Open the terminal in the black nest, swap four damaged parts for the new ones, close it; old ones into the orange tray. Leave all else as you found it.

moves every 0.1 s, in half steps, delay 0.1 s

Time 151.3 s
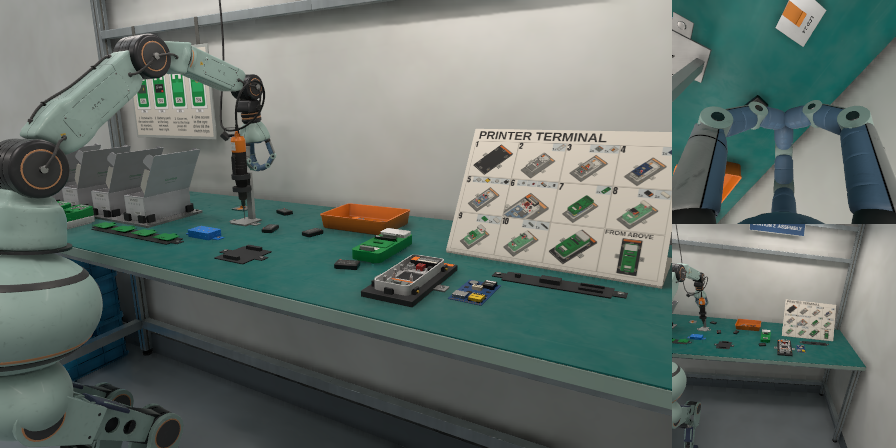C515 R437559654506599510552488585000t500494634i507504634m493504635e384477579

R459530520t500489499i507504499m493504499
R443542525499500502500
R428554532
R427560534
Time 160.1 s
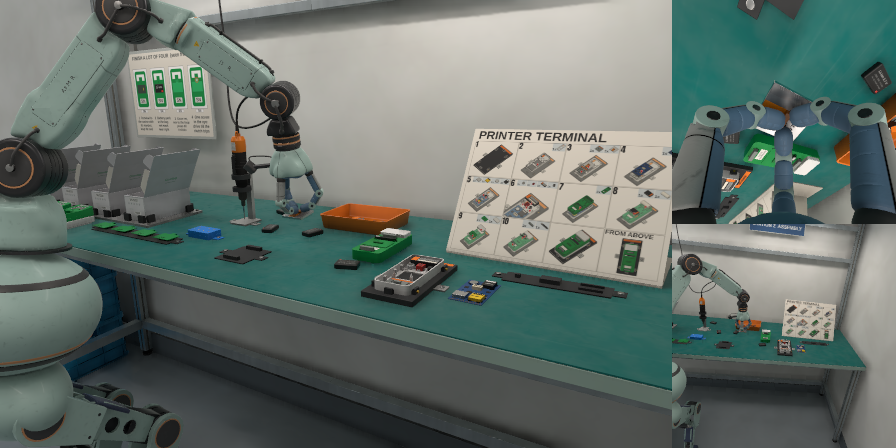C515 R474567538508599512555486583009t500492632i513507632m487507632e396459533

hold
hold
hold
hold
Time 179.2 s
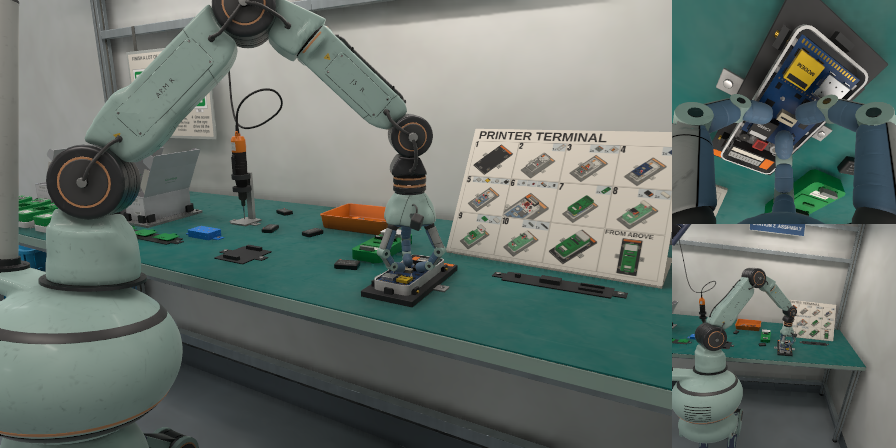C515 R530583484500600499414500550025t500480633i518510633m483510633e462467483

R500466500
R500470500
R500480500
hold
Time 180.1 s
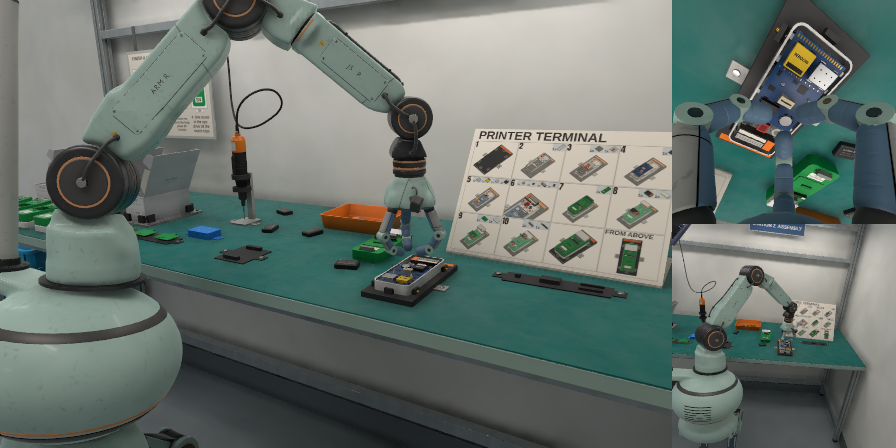C515 R530576485499600500414500550027t500478633i519511633m482511633e459464483

R493500541t500466512i531518511m467519511
R493500544t500470508i524514505
R493498544503502500500
R491498543
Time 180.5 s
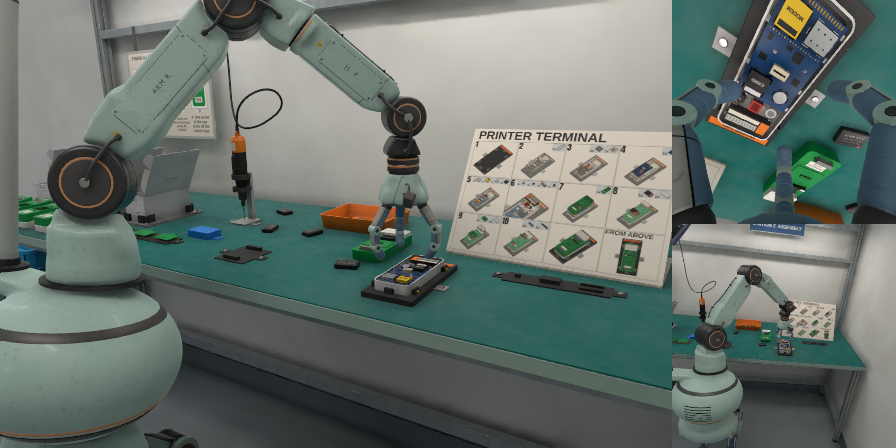C515 R528576494500600499414500551099t500443646i550529646m449530647e457464487

R491500543500502500500
R491500543t500499500
R492500546
R491500543
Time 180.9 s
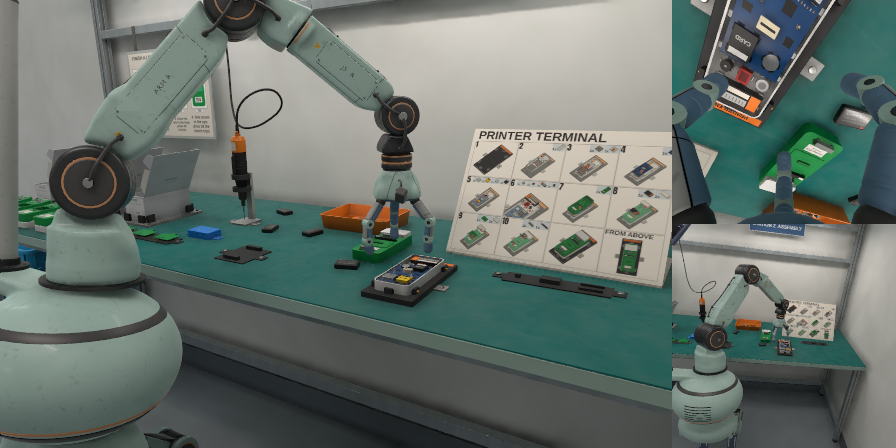C515 R526576504500600500415500552113t500436647i556532646m444533646e456464490

R491500543
R491500543500502500500
R491500543
R491500543502502501500
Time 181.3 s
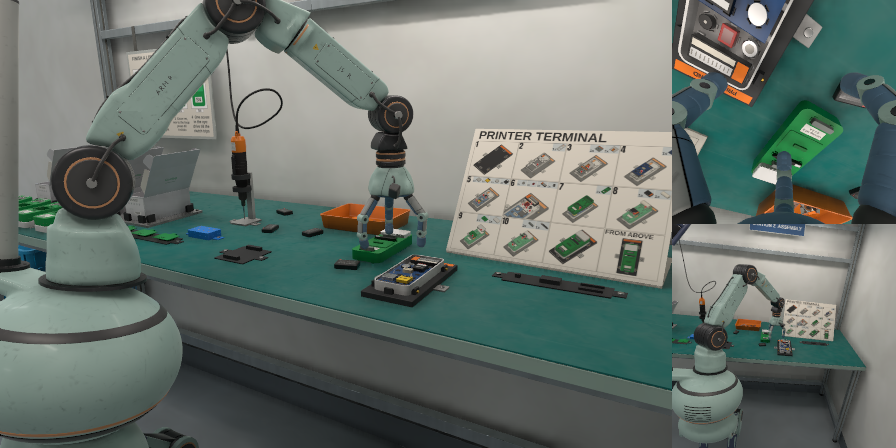C515 R524576513500600499415500553114t500435647i556532646m444533646e455465494

R493500544
R493500544
R491500543
R491498543501502498500
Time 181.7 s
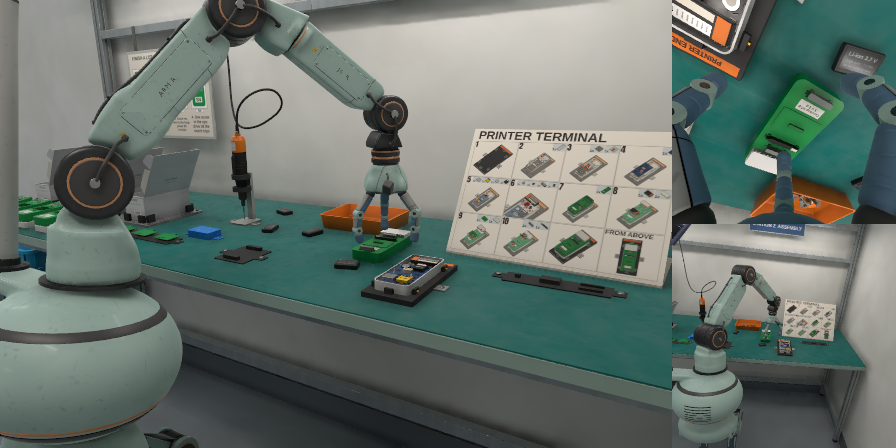C515 R523576523499600500416500554114t500435647i556532646m444533646e454466498

R491498543
R491500543500502500500
R493502544
R494500540
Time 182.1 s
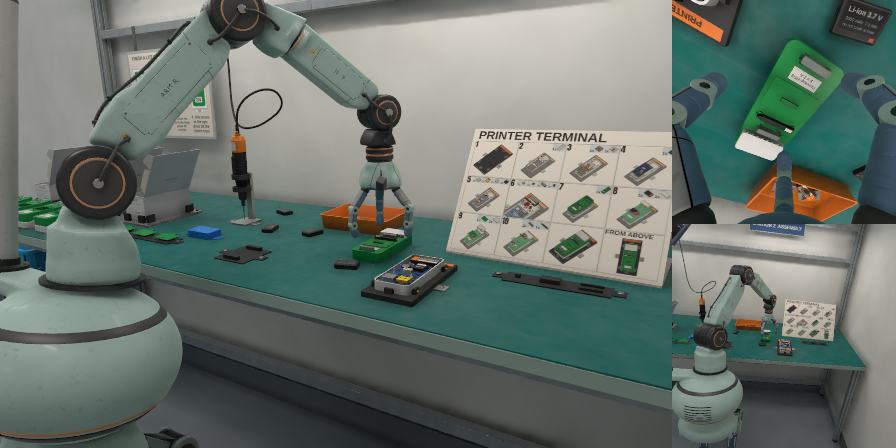C515 R521575532500600500416500555114t500435647i556532646m444533646e454467502

R492500531
R497498518
hold
R500500500
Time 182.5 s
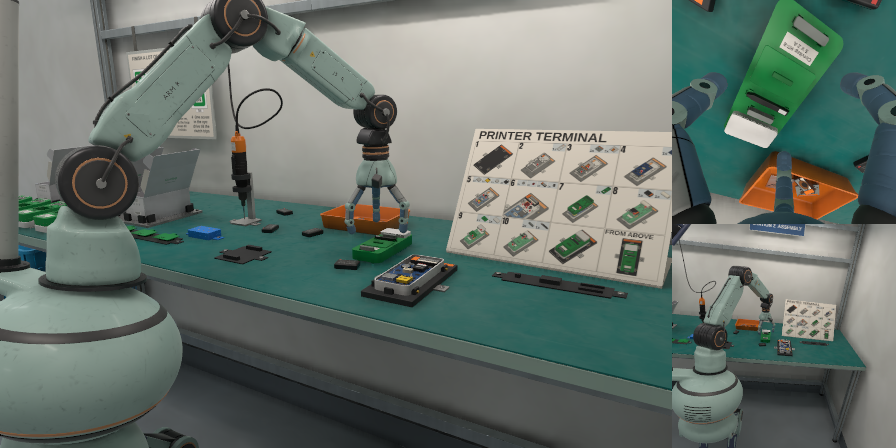C515 R519575539500600500416500555114t500435647i556532646m444533646e453468505

hold
R500502500
R500514500
R500528500
R500540503
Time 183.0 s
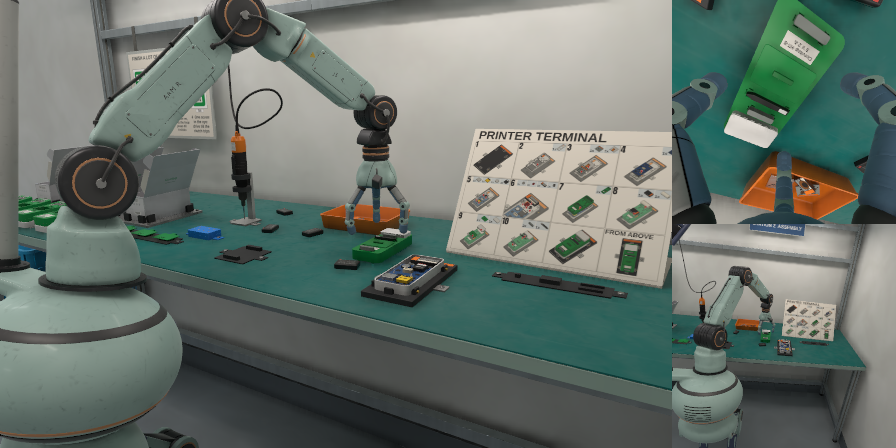C515 R519576539500600500417500555114t500435647i556532646m444533646e454469505

R500544503
R500532500
R500520500
R500512500
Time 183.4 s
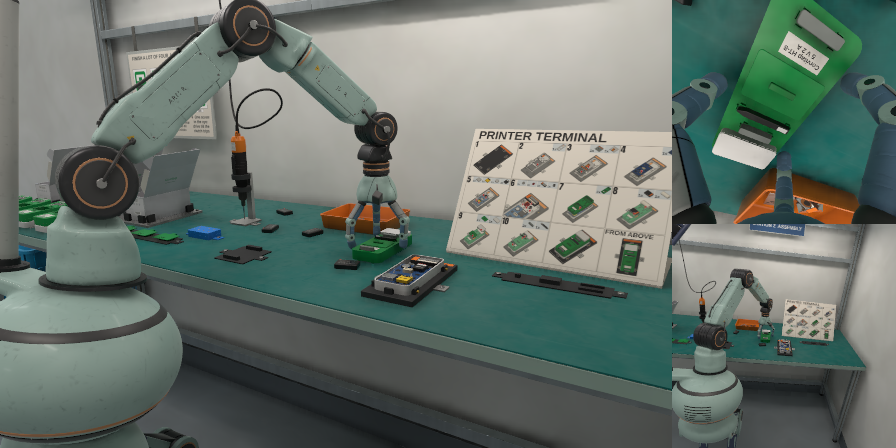C515 R519585540500600500416500555114t500435647i556532646m444533646e457472506

R500508500
hold
R500502500
hold
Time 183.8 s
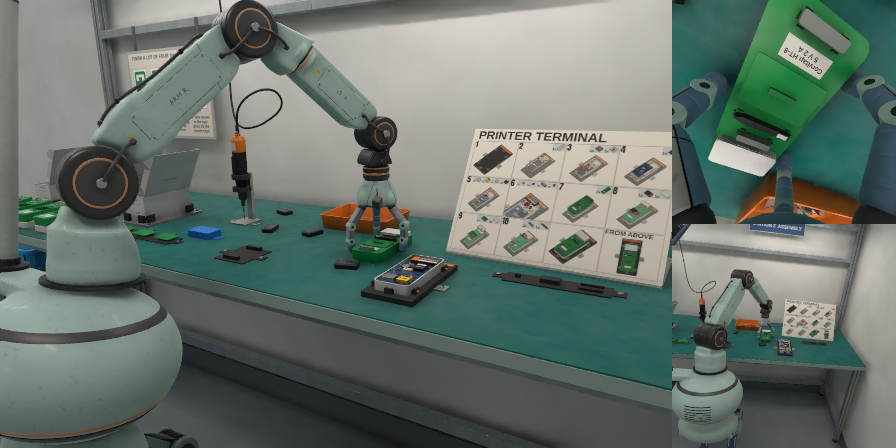C515 R519587540500600500416500555114t500435647i556532646m444533646e457473507

hold
Rt500513500i491495500m509494500
Rt500524500i480488500m521488500
Ri481489500
Rt500524497i482489499m517490499
Rt500531496i481485497m518486498
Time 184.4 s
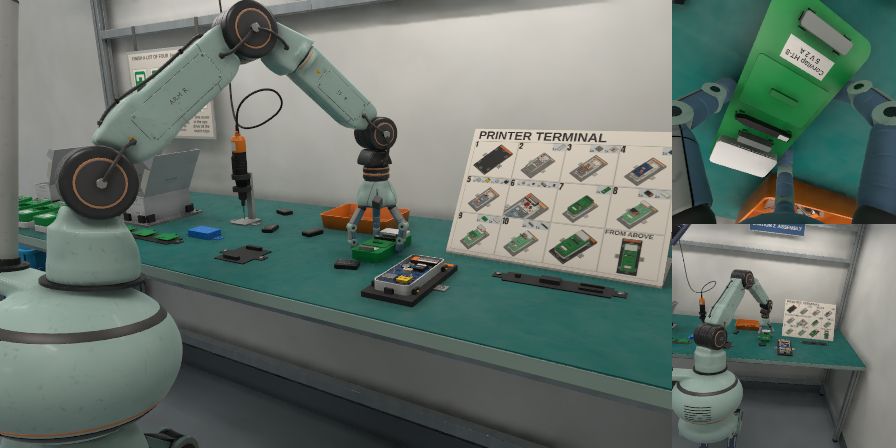C515 R519587540500600500416500555091t500446647i545528647m456528647e457473507

Rt500533495i482483497m517482497
Rt500534493i485482497m515482497
Rt500535492m513482497
Ri487482497
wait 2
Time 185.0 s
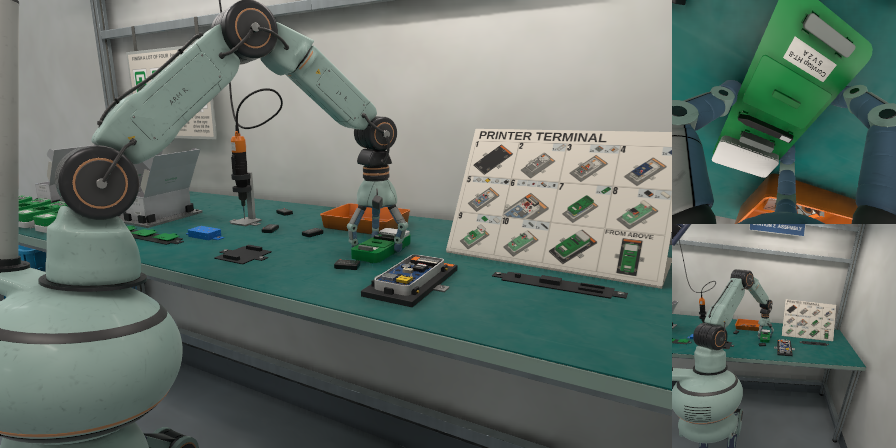C515 R519587540500600500416500555085t500449648i541529647m459529647e457473507

R500496500
R500488500
R500482500
R500474500
R500456500
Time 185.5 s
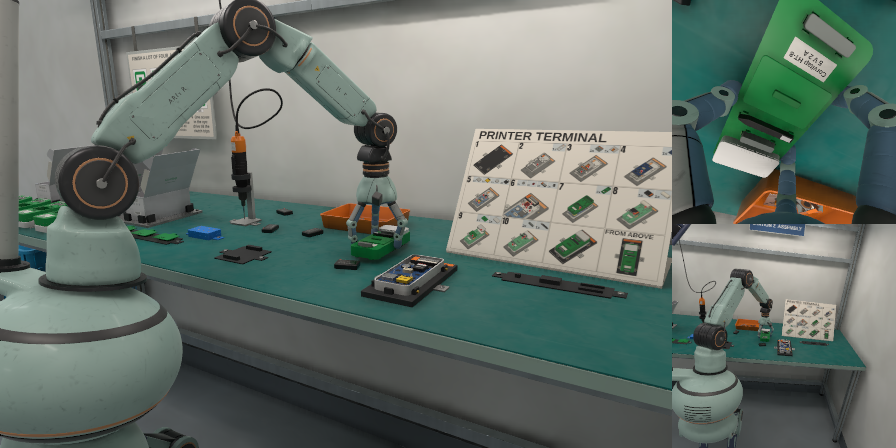C515 R519584540500600500416500555085t500450648i541530647m459529647e456472506

R500440500
R500446500
R500462500
R502480501
